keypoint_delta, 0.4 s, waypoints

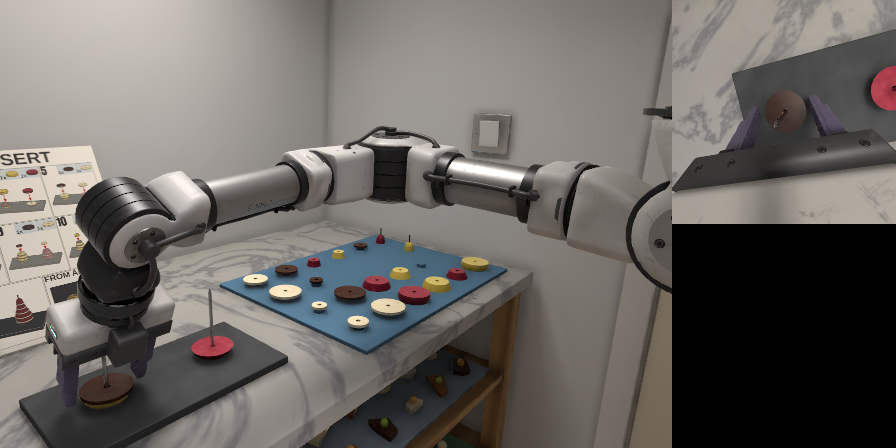R -257 313 481, -32 90 30, 68 0 73, 67. Base. Camera 352, 0 25 97, 100 -2 0

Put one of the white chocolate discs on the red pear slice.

R506412510
